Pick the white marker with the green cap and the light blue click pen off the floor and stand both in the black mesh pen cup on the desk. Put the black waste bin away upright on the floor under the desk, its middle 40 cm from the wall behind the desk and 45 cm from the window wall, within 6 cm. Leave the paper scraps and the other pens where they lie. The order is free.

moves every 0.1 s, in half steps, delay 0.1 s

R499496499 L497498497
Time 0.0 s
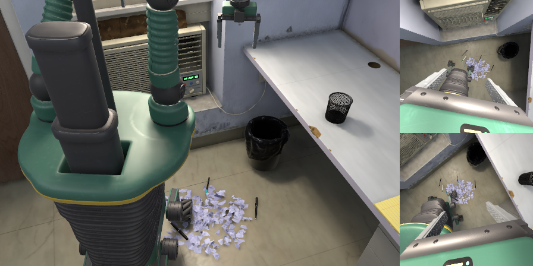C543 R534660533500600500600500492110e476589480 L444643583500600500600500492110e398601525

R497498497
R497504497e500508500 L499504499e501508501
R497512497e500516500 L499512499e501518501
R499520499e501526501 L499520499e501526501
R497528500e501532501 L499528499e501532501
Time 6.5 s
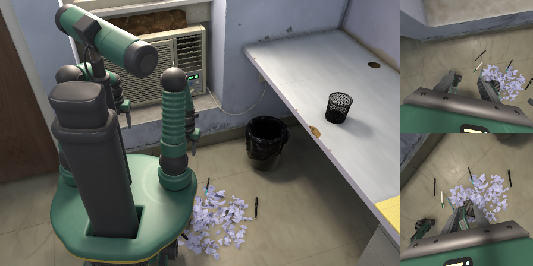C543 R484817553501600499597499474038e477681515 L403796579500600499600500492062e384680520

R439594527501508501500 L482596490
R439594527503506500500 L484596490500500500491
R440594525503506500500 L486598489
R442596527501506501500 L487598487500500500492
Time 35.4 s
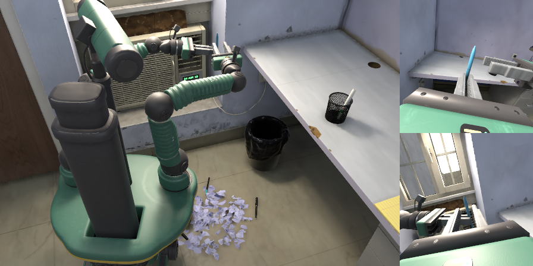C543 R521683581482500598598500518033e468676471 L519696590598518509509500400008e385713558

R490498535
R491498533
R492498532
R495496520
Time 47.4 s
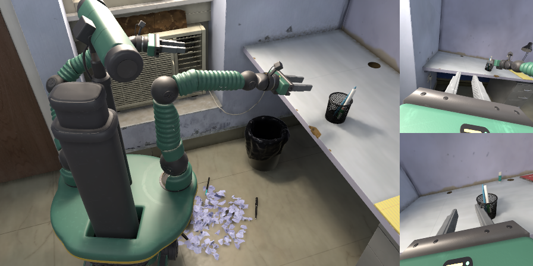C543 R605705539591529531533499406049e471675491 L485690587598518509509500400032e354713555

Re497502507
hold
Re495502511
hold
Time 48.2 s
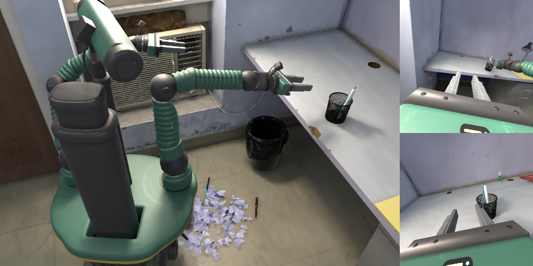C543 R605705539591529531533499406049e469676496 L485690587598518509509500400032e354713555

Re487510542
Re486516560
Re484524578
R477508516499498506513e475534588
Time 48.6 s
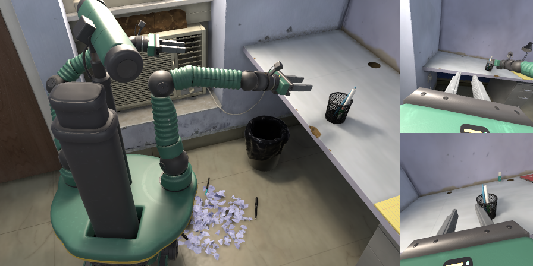C543 R605705539591529531533499406049e467678504 L485690587598518509509500400032e354713555

R443528548495492515500e457546588
R436532554493492519500e457550579
R462518529e478540562
Re497528545
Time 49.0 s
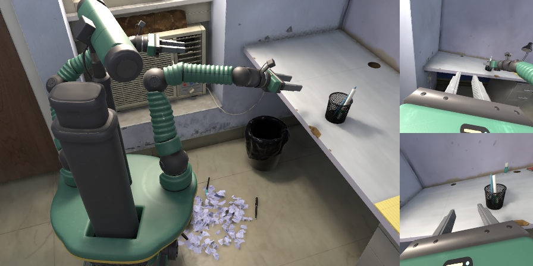C543 R597710547587537534537499407062e460687522 L485690587598518509509499400032e354713555

R482506511498498505513e494526537
R447524544493492515500e477548551
R435530556493492519500e475562563
R460518534e492554556
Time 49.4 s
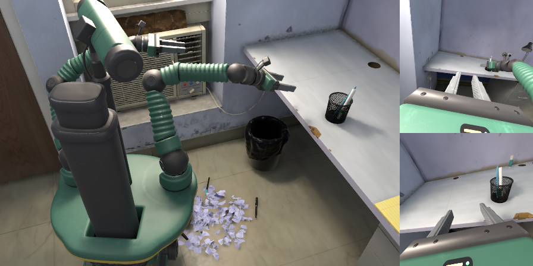C543 R589714554582545536540499408075e457694532 L485690587598518509509500400032e354713554

R488504508498498504500e508538539
R484506510498496505513e505530528
R450522541495492515500e490542531
R435530556493492519500e485554537
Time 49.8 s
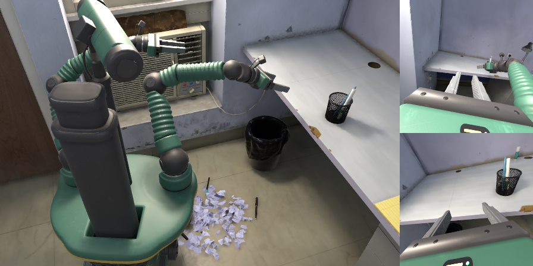C543 R583717558578550536542500409088e456704541 L485690587598518509509500400032e354713554

R457520535e493538525
R485506509497498505500e500512509
R496498498
hold
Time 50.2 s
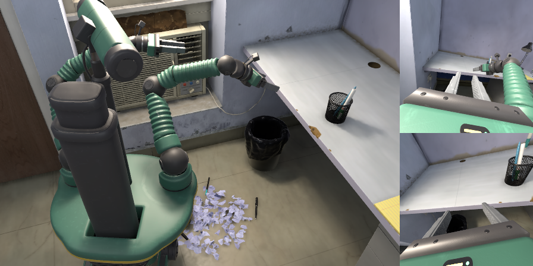C543 R576721565573557537545500411088e454711546 L485690587598518509509500400032e354713555

R497506501e499510506
R492528503502500501500e501538522
R483556508501502503500e497576540
R476586513500504504500e499610550
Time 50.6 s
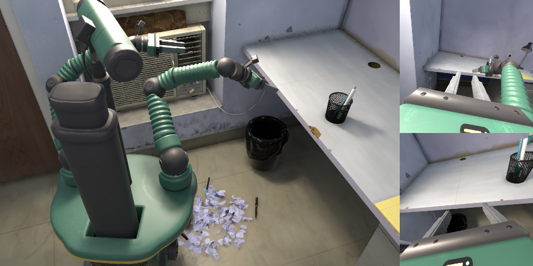C543 R575726565573558537545501411088e454714548 L485690587598518509509500400032e354713554

R471606515499504506500e496630547
R470614517501504507500e495640535
R472614518501504507500e497638521
R476616520501502507500e499640506 Le502506505
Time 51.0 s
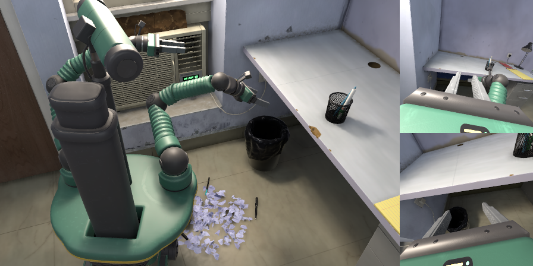C543 R569748569572560535542503409088e453740557 L485690587598518509509500400032e354713554

R484618521501502507500e503636495
R494616523499504506500e509626484
R505614528499504506500e510610478
R516612532501502507500e508588477
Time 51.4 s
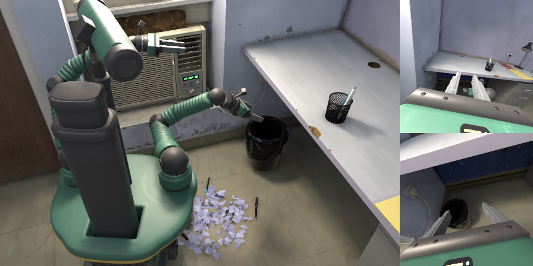C543 R566774574570563533539505408088e453769557 L485690587598518509509500400032e354714555

R526610534501502507500e514564480
R536606536501502507500e517540488
R546602539500502504500e516512499
R552596539500502504500e527506504
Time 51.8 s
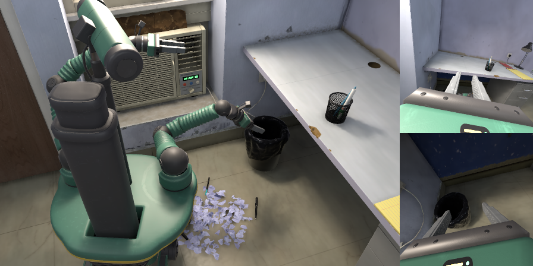C543 R573798582568567531537507407088e456784553 L485690587598518509509500400032e354713555

R555592543e539514502
R560594543501502503500e547502508
R560592543503502503500e552494511
R559590545503502503500e562502504
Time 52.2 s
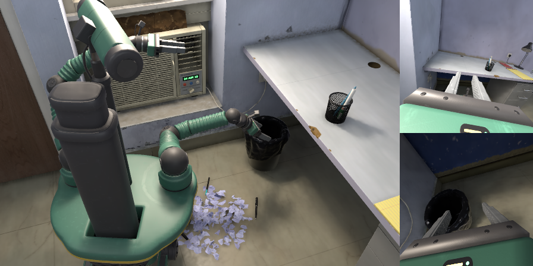C543 R585819590566569530534508406088e463785554 L485690587598518509509500400032e354714555

R554582540501502503500e564510499
R542564533501500503500e556508497
R529540522e539506496
R514514513
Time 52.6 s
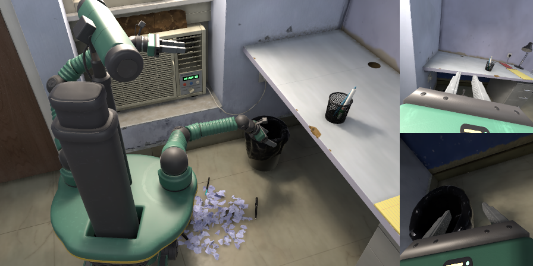C543 R595835597565571529532509406088e476786554 L485690587598518509509500400032e354714555

hold
hold
hold
hold
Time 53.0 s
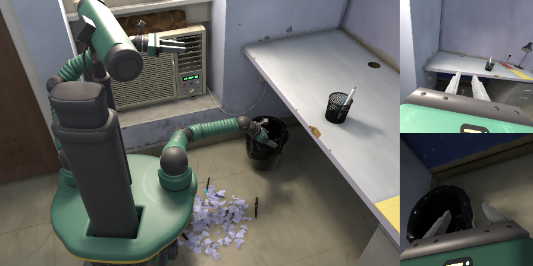C543 R596837599565570530533509406088e478787553 L485690587598518509509500400032e354714555

hold
R502492501
hold
hold
hold
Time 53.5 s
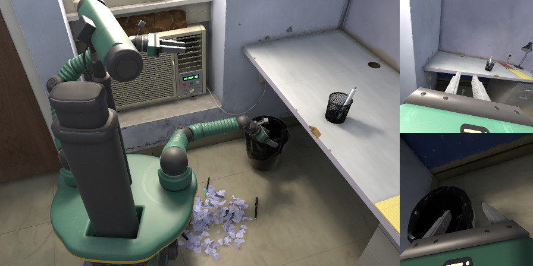C543 R597837599565570530533509406088e479786554 L485690587598518509509500400032e354714555

R515518507500502500493
R530540512
R537548515500500500493
R539544516500500500500
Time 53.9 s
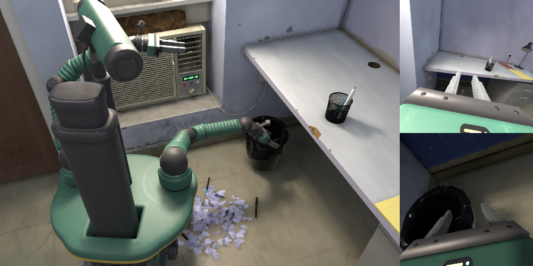C543 R601843600565571529532509406075e483787553 L485690587598518509509500400032e354714555

R538540517500500500493e561506482
R535536516e559506481
R522522510500500500493
hold
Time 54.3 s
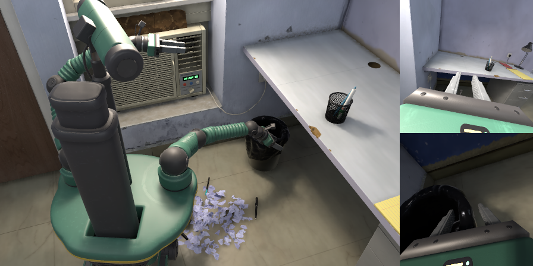C543 R609852604565571528532508406061e495787550 L485690587598518509509500400032e354713555

R499494502501498498495
hold
R500496500500500500493
hold
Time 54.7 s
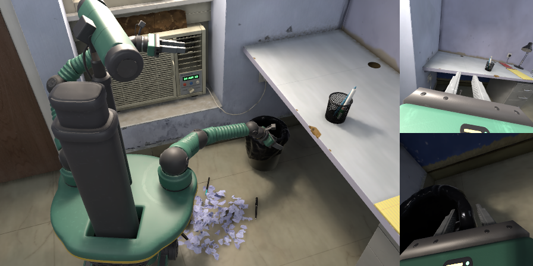C543 R609852604565570529533508406049e497787549 L485690587598518509509500400032e354714555

R498496499500500500493
hold
R498496499500500500493
hold
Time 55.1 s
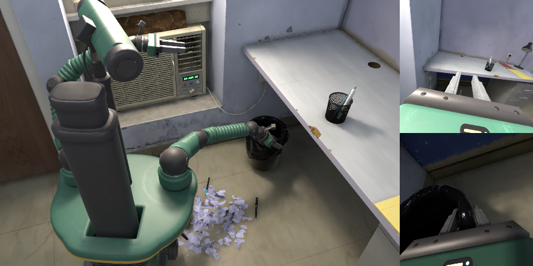C543 R609852604565571528532508406035e497787549 L485690587598518509509500400032e354714555

R501494498502500501493
hold
R500496500501500498493
hold
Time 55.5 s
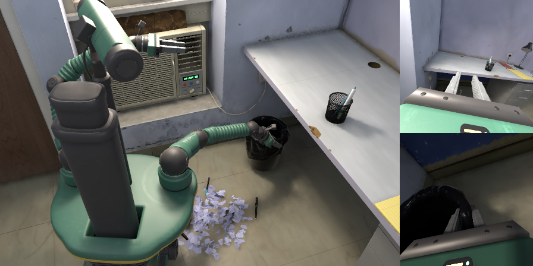C543 R609852604565571529532509406021e497787549 L485690587598518509509500400032e354714555

R497496501500500500493
hold
R498494499500500500495
hold
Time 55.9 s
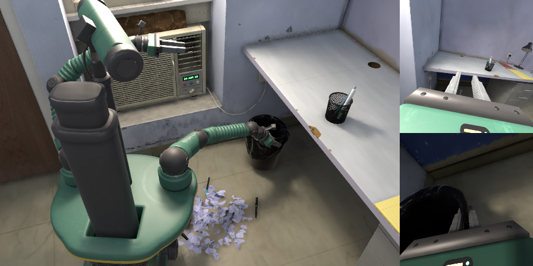C543 R609852604565571529532509406010e497787549 L485690587598518509509500400032e354714555

R500494500500500500497
hold
R501494498501500498497
hold
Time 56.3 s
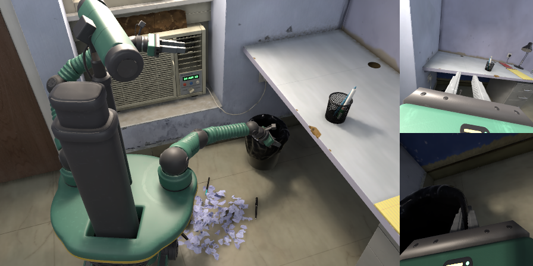C543 R609852604565571528532508406010e497787549 L485690587598518509509500400032e354714555

hold
R500492500
R500482500
R500468500
R500460500502500501497
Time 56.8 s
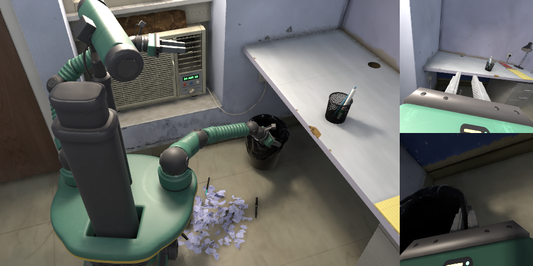C543 R609852604565571528532508406010e497787550 L485690587598518509509500400032e354714555

R500462500502500501497
R498474499
R498486499503500499497
hold
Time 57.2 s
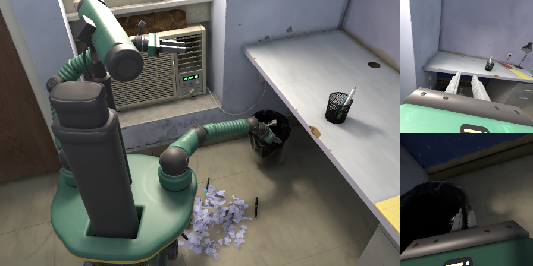C543 R609845604565571528533508406008e495784552 L485690587598518509509500400032e354714555

hold
hold
hold
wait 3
R510492487
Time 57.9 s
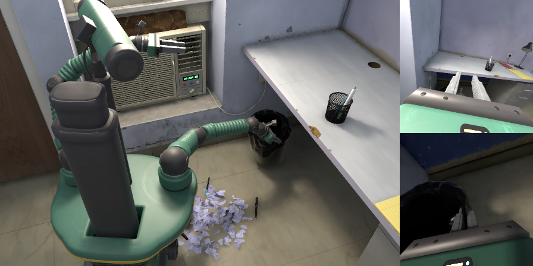C543 R609845604565571528533508406008e495784552 L485690587598518509509500400032e354714555

R526492472504502500500e517506492
R543492454e530508487
R553494441e538504484
R558492436503502499500e542500484
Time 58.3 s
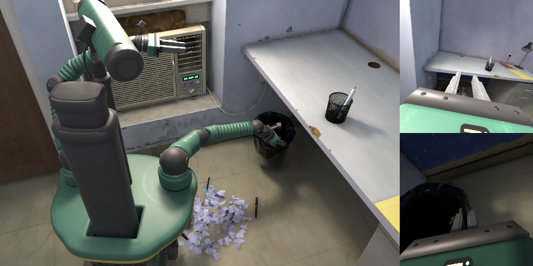C543 R616845597565571528532509406008e498785550 L485690587598518509509500400032e354714555

R558492436e548500482
R558492436503502499500e548500478
R560492437e552498473
R558494436503502499500e550496472
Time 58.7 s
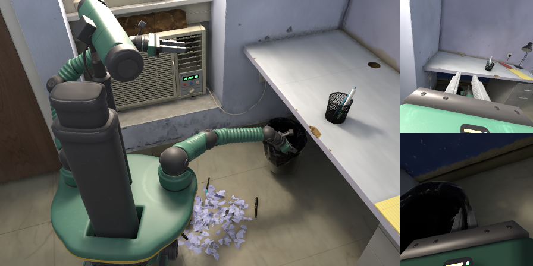C543 R627845585565570528531509405008e507785546 L485690587598518509509500400032e354714555

R558494436e554494470
R557492438503502499500e557492467
R557494438e558492460
R551502442502502501500e554494454
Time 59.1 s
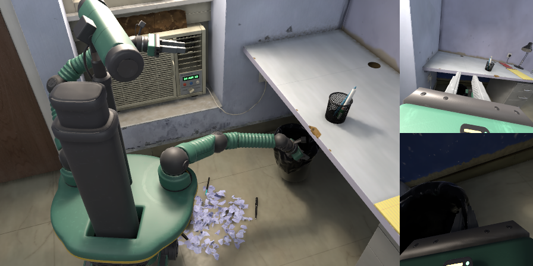C543 R641845570566570527529509405008e519783540 L485690587598518509509500400032e354714555

R545508450e551498451
R528514469e535502461
R511520485
R503516497
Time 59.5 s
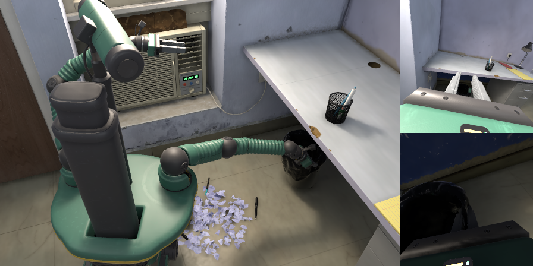C543 R649849561566571526529509405008e529783530 L485690587598518509509500400032e354714555

R498514499503500499500
R495514502
R496514505498500499540
R495514506498500499540
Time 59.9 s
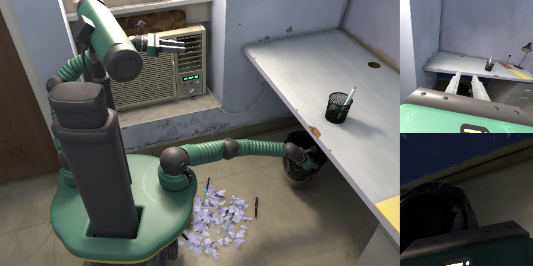C543 R650850560566570527528510405008e530783528 L485690587598517509509500400032e354714555

R494512504498500499540
R498496499501500498500
hold
hold
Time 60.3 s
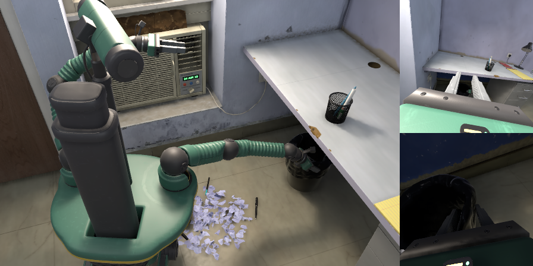C543 R649852561566570527528509405049e530783528 L485690587598518509509500400032e354714555

hold
hold
R496492498
R484474492
